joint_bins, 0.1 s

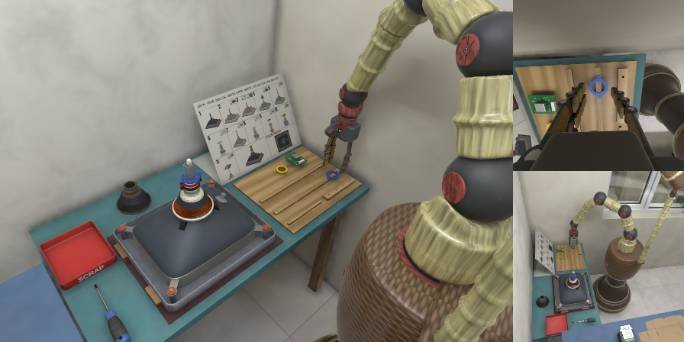R joints 43 29 40 85 1 27 56, 441 -382 63, 1 1 -100, -98 18 0, 53. Torso joints 227. Base. Camera 81 609 834, 45 -63 -63, -79 -61 5

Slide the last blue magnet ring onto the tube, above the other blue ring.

128 128 128 128 128 128 128 103 128 128 128 128
